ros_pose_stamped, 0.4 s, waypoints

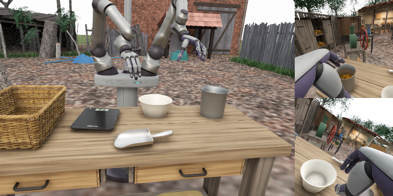R 572 68 921, 36 23 -90, 91 15 40, 40, tips 17 23 137, 25 80 138, 5 80 138, -14 81 134. L 511 341 1011, 51 -20 -83, -63 -75 -20, 106, tips 17 12 136, 28 -115 137, 6 -116 138, -18 -116 134. Camera 1569 58 1139, -95 6 -32, 5 100 4
right_pose: {position: {x: 0.5716, y: 0.0681, z: 0.9209}, orientation: {x: 0.620, y: 0.754, z: 0.208, w: 0.068}}
right_gripper: {position: 0.0402}
right_thumb: {thumb_x: 0.0165, thumb_y: 0.0231, thumb_z: 0.1371}
right_index: {index_x: 0.0250, index_y: 0.0798, index_z: 0.1382}
right_middle: {middle_x: 0.0055, middle_y: 0.0797, middle_z: 0.1379}
right_ring: {ring_x: -0.0144, ring_y: 0.0808, ring_z: 0.1341}
left_pose: {position: {x: 0.5109, y: 0.3410, z: 1.0106}, orientation: {x: 0.890, y: -0.353, z: 0.287, w: 0.001}}
left_gripper: {position: 0.1056}
left_thumb: {thumb_x: 0.0165, thumb_y: 0.0121, thumb_z: 0.1358}
left_index: {index_x: 0.0284, index_y: -0.1149, index_z: 0.1373}
left_middle: {middle_x: 0.0055, middle_y: -0.1156, middle_z: 0.1378}
left_ring: {ring_x: -0.0176, ring_y: -0.1161, ring_z: 0.1338}

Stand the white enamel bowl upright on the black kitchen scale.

right_pose: {position: {x: 0.5741, y: 0.1117, z: 0.8726}, orientation: {x: 0.494, y: 0.851, z: 0.152, w: 0.089}}
right_gripper: {position: 0.0400}
right_thumb: {thumb_x: 0.0166, thumb_y: 0.0231, thumb_z: 0.1371}
right_index: {index_x: 0.0251, index_y: 0.0793, index_z: 0.1384}
right_middle: {middle_x: 0.0055, middle_y: 0.0796, middle_z: 0.1380}
right_ring: {ring_x: -0.0147, ring_y: 0.0806, ring_z: 0.1341}
left_pose: {position: {x: 0.5108, y: 0.3411, z: 1.0105}, orientation: {x: 0.890, y: -0.353, z: 0.288, w: 0.002}}
